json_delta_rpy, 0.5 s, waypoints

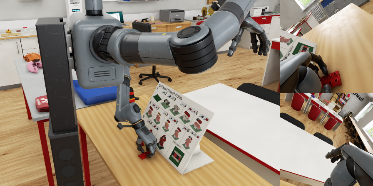R 553 -243 533, 1 0 -100, 100 0 1, 96, tips 17 -13 122, 29 106 123, 6 107 125, -18 107 121. L 245 -58 6, 0 0 -100, -57 82 0, 12, tips 17 -27 107, 26 -66 109, 6 -44 75, -13 -40 67. Base. Camera -75 -977 760, 27 87 -40, 96 -30 0

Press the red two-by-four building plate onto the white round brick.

{"right": {"position": {"x": -0.2, "y": 0.1, "z": -0.1}}, "left": {"position": {"x": -0.1, "y": 0.0, "z": 0.1}, "grip": 0.06, "thumb": {"thumb_x": -0.1, "thumb_y": -3.6, "thumb_z": -0.3}, "index": {"index_x": -0.4, "index_y": 7.0, "index_z": -2.0}, "middle": {"middle_x": 0.0, "middle_y": 0.0, "middle_z": -2.0}, "ring": {"ring_x": 0.0, "ring_y": 0.0, "ring_z": -2.0}}}
